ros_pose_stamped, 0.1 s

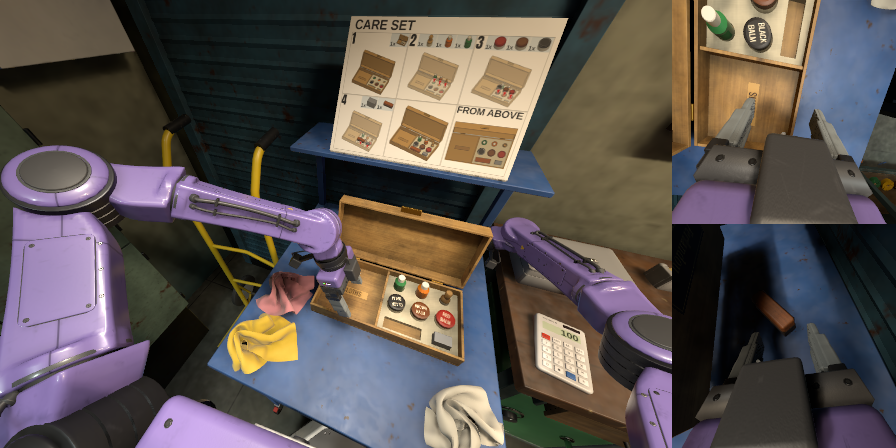R 677 -159 860, 11 82 -57, 99 -13 0, 64. L 399 63 917, -3 -34 -94, -100 9 0, 80. Base. Camera 130 22 1412, 69 20 -69, 27 -96 0
right_pose: {position: {x: 0.6770, y: -0.1594, z: 0.8604}, orientation: {x: -0.664, y: -0.585, z: -0.350, w: 0.307}}
right_gripper: {position: 0.0637}
left_pose: {position: {x: 0.3992, y: 0.0633, z: 0.9174}, orientation: {x: 0.664, y: -0.728, z: 0.116, w: 0.129}}
left_gripper: {position: 0.0799}
base: {forward: 0.0000, left: 0.0000, turn_left: 0.000}

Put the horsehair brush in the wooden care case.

right_pose: {position: {x: 0.6770, y: -0.1480, z: 0.8582}, orientation: {x: -0.664, y: -0.585, z: -0.350, w: 0.307}}
left_pose: {position: {x: 0.3989, y: 0.0631, z: 0.9175}, orientation: {x: 0.664, y: -0.728, z: 0.116, w: 0.129}}
base: {forward: 0.0002, left: 0.0000, turn_left: 0.000}
